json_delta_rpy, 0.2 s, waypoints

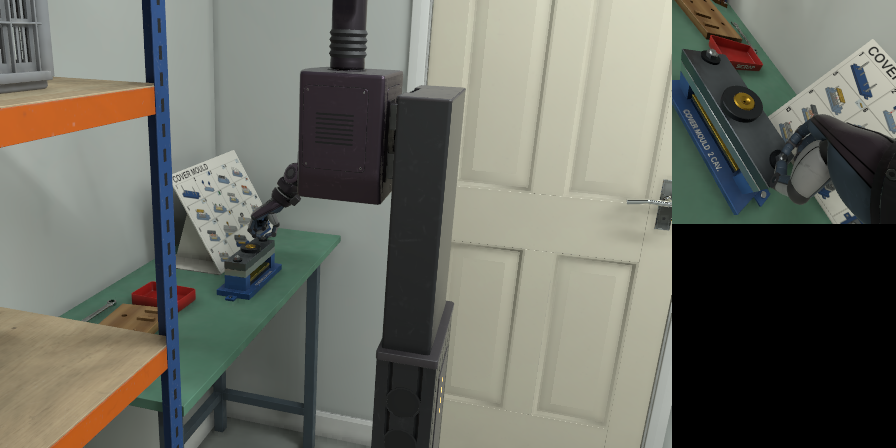R 393 -459 92, -1 -1 -100, 94 33 -2, 2, tips 15 29 89, 15 50 92, 5 37 56, -8 33 50, -18 33 45. Base. Camera -247 1107 663, 25 -92 -30, -96 -28 4

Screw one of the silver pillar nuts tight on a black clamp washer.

{"arm": {"position": {"x": -1.6, "y": -0.6, "z": 0.2}, "rotation": {"roll": 0.1, "pitch": -0.5, "yaw": -12.0}, "grip": 0.00, "thumb": {"thumb_x": 1.0, "thumb_y": 7.0, "thumb_z": -2.0}, "index": {"index_x": 2.0, "index_y": -10.0, "index_z": -5.0}, "middle": {"middle_x": 0.0, "middle_y": 0.0, "middle_z": -1.4}, "ring": {"ring_x": 0.0, "ring_y": 1.0, "ring_z": -2.0}, "little": {"little_x": 0.0, "little_y": 1.0, "little_z": -1.5}}, "base": {"forward": -0.1, "left": -0.1, "turn_left": 0.0}}
